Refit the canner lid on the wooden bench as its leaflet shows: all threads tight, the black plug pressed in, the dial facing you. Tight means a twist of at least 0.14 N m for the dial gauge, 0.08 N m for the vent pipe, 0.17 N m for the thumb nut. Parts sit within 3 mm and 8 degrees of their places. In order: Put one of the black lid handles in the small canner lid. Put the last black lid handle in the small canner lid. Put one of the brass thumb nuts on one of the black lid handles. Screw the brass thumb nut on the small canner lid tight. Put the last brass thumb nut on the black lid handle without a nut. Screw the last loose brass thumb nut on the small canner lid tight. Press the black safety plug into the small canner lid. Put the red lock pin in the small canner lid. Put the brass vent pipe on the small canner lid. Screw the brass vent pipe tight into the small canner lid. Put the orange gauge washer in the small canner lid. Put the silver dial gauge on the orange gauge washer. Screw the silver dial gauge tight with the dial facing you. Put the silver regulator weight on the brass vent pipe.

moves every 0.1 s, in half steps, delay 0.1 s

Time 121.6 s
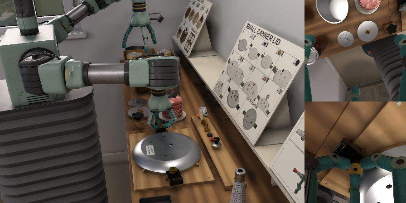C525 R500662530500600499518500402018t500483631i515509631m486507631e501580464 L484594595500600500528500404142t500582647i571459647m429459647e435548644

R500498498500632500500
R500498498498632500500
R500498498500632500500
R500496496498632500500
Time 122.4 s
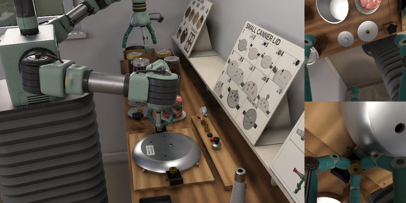C525 R500662531499600500404500472018t500483631i515508631m486508631e500591461 L484594595500600500528500404142t500582647i571459647m429459647e435548644

R498496496500574500500
R498498496500570500500
R498498496500568500500i481494487m513488488
R498498498500568500500t500509495i483497490m511487490
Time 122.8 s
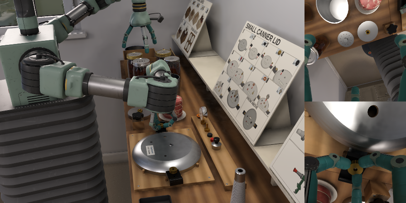C525 R500662530500600501401499517018t500483631i516505631m488511631e499595460 L484594595500600500528500404142t500582647i571459647m429459647e435548644

R498498498498568500500t500510494i481497488m512485488
R498498498498568500500i481499489m511483488
R498498500498568500500
R498498500500560500500i480502489m510481488
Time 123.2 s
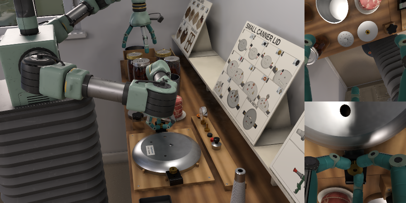C525 R500662530500600501415499552018t500483631i516502631m489513631e498598460 L484594595500600500528500404142t500582647i571459647m429459647e435548644

R498498500500548500500
R498498498500490500500i479503488m509479487
hold
Rt500511493i479504488m508478487
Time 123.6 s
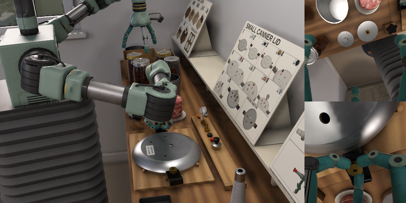C525 R500662530500600501431499572018t500483631i516502631m489513631e498601459 L484594595500600500528500404142t500582647i571459647m429459647e435548644

hold
hold
R500496500t500508495i486499491m511487490
Rt500502499i495500498m503495498
R500494500t500499500i501500500m499500500
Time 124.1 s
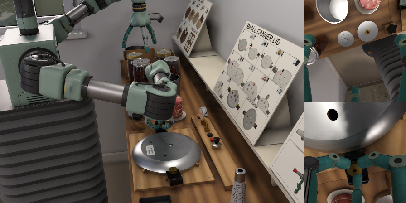C525 R500662530500600501422499562018t500483631i515504631m487512631e498599459 L484594595500600500528500404142t500582647i571459647m429459647e435548644

R498492500t500497500i501502500m498500500
R498480500t500497500i502503500m497500500
R502468498500502500500t500497500
R519456492500504500500t500499500m498500500
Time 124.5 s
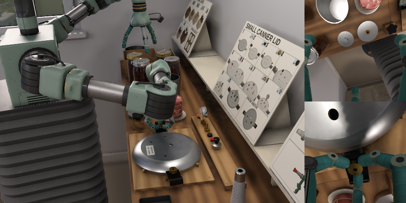C525 R500661530500600501422499563023t500480631i518504632m486514632e498599460 L484594595500600500528500404142t500582647i571459647m429459647e435548644

R544454481500508498500i501502500
R575462470500512498500t500500501i501503500m498499500
R600474461500514496500t500499501i500504501m498498500
R614488457500516498500i500504501m498498501
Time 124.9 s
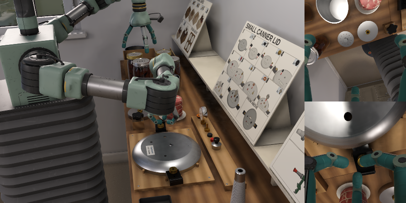C525 R506654528500600501425500566026t500479632i519507631m484514632e499594458 L484594595500600500528500404142t500582647i571459647m429459647e435548644

R622496458500518496500
R623504462500520496500m499499500
R621510467500520496500m499499500
R610514474500520496500
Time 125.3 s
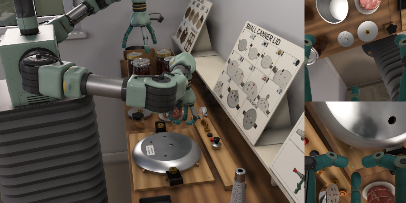C525 R525654522501600500431501573028t500478632i519510632m482512633e499591456 L484594595500600500528500404142t500582647i571459647m429459647e435548644

R596514479502518496500
R571512486502514496500
R549508491
R526504495500504498500
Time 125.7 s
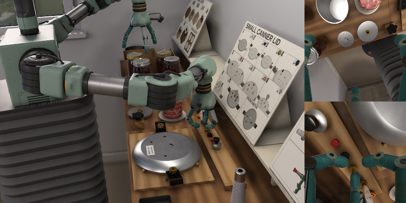C525 R542656518503600500439501580028t500478632i519510632m481511633e499592460 L484594595500600500528500404142t500582647i571459647m429459647e435548644

hold
hold
hold
hold
R500512500
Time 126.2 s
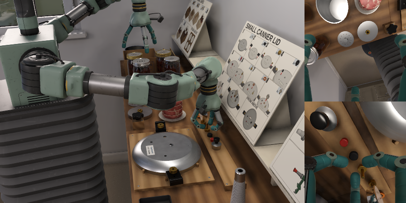C525 R546657517503600500441502581028t500478632i519510632m481511633e500592462 L484594595500600500528500404142t500582647i571459647m429459647e435548644

R502526500
R504540500
R504544500
R502540500
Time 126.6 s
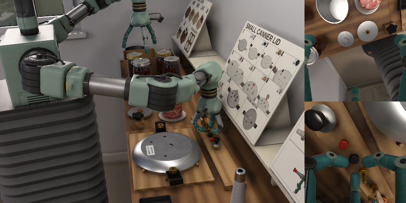C525 R547661517503600500441502581028t500478632i519510632m481511633e499594463 L484594595500600500528500404142t500582647i571459647m429459647e435548644

R498532498
R498518498
hold
hold
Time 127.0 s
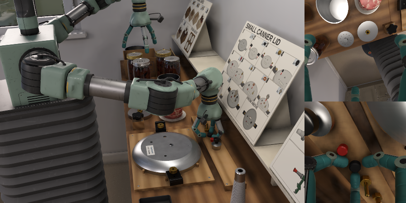C525 R547667517503600500441502581028t500478632i519510632m481511633e499598464 L484594595500600500528500404142t500582647i571459647m429459647e435548644

Ri500501501
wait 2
Rt500505500i496498501m504498500
hold
Rm504498500
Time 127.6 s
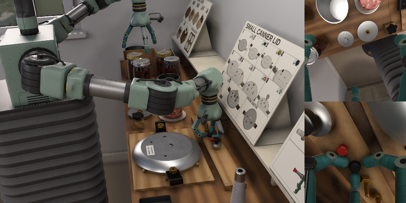C525 R547667517503600500441502581026t500479632i518510632m482510633e499598464 L484594595500600500528500404142t500582647i571459647m429459647e435548644

Rt500504500i496498500m504498500
Ri496498500m504497500
Rt500499500i500501500m501500500
Rt500502498i496498498m504497497
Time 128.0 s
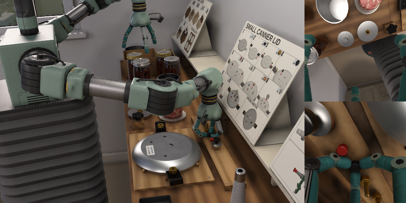C525 R547667518503600500441502581017t500484633i514508632m486508633e499598464 L484594595500600500528500404142t500582647i571459647m429459647e435548644

Rt500505496i492496495m508495494
Rt500507495i490494493m510494492
Ri491495494m510495493
R498492498m509495494
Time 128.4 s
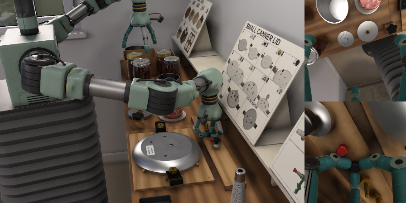C525 R547667518503600500441502581015t500484632i513507631m487507632e499598464 L484594595500600500528500404142t500582647i571459647m429459647e435548644

R498478500
R492460499
R478442498
R453434493
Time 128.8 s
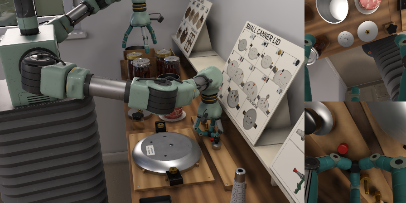C525 R547665518503600500441502581015t500484631i513507631m487507631e499597464 L484594595500600500528500404142t500582647i571459647m429459647e435548644

R424434488
R397446481
R379460477
R368472474
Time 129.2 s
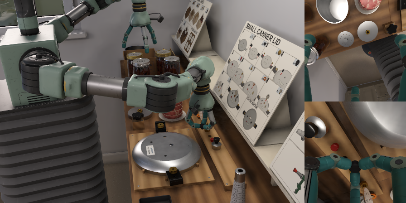C525 R537655516504600500441502581015t500484631i513507631m487507631e499591455 L484594595500600500528500404142t500582647i571459647m429459647e435548644

R364478475
R369482476
R379486477
R405494482500498502500
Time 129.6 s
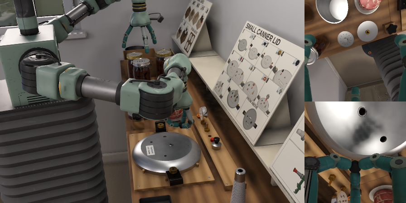C525 R516651512504600500441502581015t500484631i513507631m487507631e495591444 L484594595500600500528500404142t500582647i571459647m429459647e435548644

R436508487
R465514494
hold
hold
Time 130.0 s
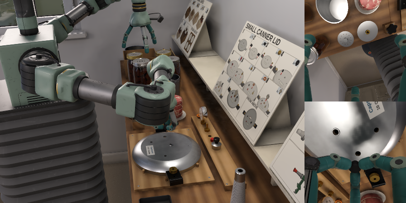C525 R504651510504600501440502580015t500484631i513507631m487507631e493592439 L484594595500600500528500404142t500582647i571459647m429459647e435548644

R498500500
hold
hold
R496500500
R496504500502500502500
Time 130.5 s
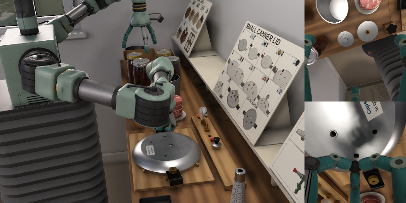C525 R504652509503600500440502580015t500484631i513507631m487507631e493593439 L484594595500600500528500404142t500582647i571459647m429459647e435548644

R496510500
R498512500504500504500
R498512498
R498512498
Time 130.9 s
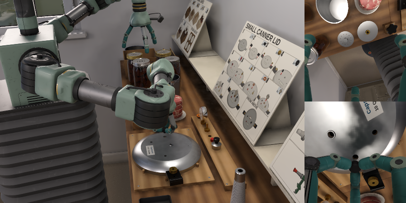C525 R503654510502600502440500580015t500484631i513507631m487507631e493594439 L484594595500600500528500404142t500582647i571459647m429459647e435548644

R496512498t500506497i492494494
R498512500
R498512500
R498512500
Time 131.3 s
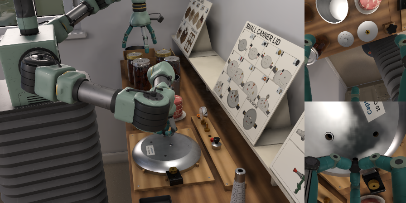C525 R503657510502600503440499580015t500484632i514507631m487508631e492596438 L484594595500600500528500404142t500582647i571459647m429459647e435548644

R496512500
R496512500
R498512500
R498512500
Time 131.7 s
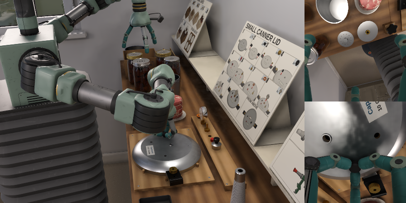C525 R503659510501600503440499580015t500484632i514507631m487508631e492597439 L484594595500600500528500404142t500582647i571459647m429459647e435548644

R498512500
R498512500
R498510498
hold
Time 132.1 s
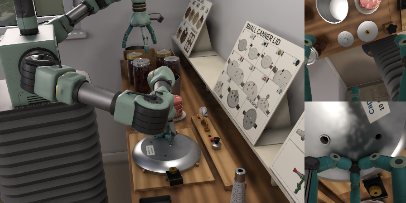C525 R503661510502600503440499580015t500484631i514507631m487508631e492598439 L484594595500600500528500404142t500582647i571459647m429459647e435548644

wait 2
R498506498t500503499i495497498m504497498
Rt500500501i499500500m501500500
R498504498t500498500i501501500m499501500
R498500498t500497500i503501500m498501500
R498488498t500497500m498501500
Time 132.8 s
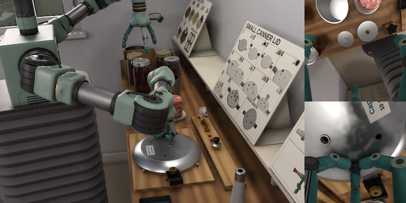C525 R503661510502600503440499580017t500483631i514507630m486508631e492599439 L484594595500600500528500404142t500582647i571459647m429459647e435548644

R504472500i502501501
R532464498500494500500m498501500
R564466497500486498500t500499501
R598480495498476498500i501502501m498501501
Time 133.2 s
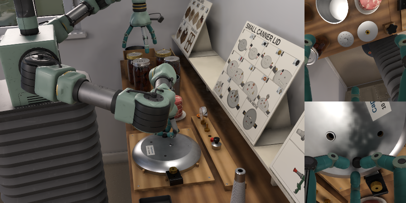C525 R506657510502600503439499579022t500481631i517508631m484510631e492597439 L484594595500600500528500404142t500582647i571459647m429459647e435548644

R622494495498470498500t500499501
R636502495498468498500t500499501i501502501
R638506495498468496500i501501501
R628506494498470496500
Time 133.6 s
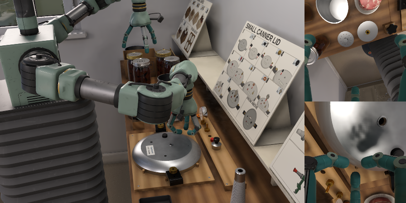C525 R525656509501600502427500569025t500480632i517510632m483510632e495593443 L484594595500600500528500404142t500582647i571459647m429459647e435548644

R612504494498474496500
R586502495498480496500
R560502497498486496500
R532498498500492498500
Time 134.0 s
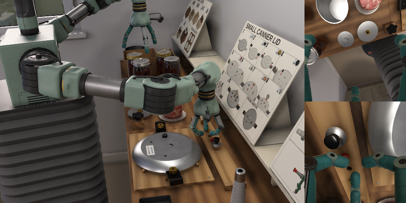C525 R543658508502600501418501558025t500479632i518510632m483510632e498591452 L484594595500600500528500404142t500582647i571459647m429459647e435548644

R514498500500496498500
R502496500
hold
hold
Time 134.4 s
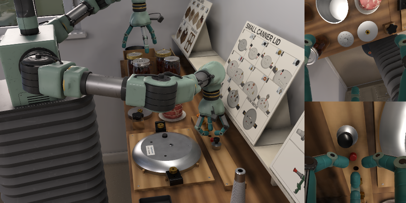C525 R547658508503600500417502555025t500479632i518510632m483510632e498590455 L484594595500600500528500404142t500582647i571459647m429459647e435548644

R500510500
R504522502
R506536501
R504538502
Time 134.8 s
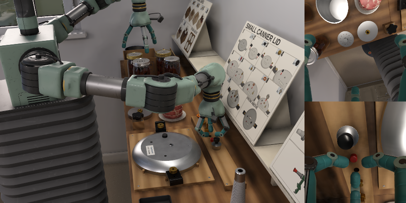C525 R547660508503600500417502555025t500479632i518510632m483510632e498591455 L484594595500600500528500404142t500582647i571459647m429459647e435548644

R502536500
R500528500
R498516500
hold
